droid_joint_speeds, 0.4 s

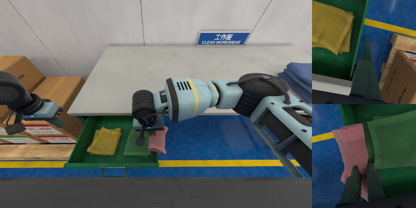R joints 111 8 -97 104 -99 89 -84, 395 17 805, 0 -9 -100, 0 100 -9, 11. L joints 114 81 -90 121 87 -86 41, 407 400 865, 0 0 -100, -1 100 0, 0. Torso joints 371. Base. Head 0 52. Camera 202 0 1265, 62 0 -79, 0 -100 0

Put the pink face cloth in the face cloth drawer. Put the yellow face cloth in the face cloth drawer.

[-0.03, -0.27, -0.03, -0.30, 0.02, 0.06, -0.02, 0.95, 0.00, 0.00, 0.00, 0.00, 0.00, 0.00, 0.00, 1.00, 0.000, 0.000, 0.000, 0.000, 0.00, 0.00]
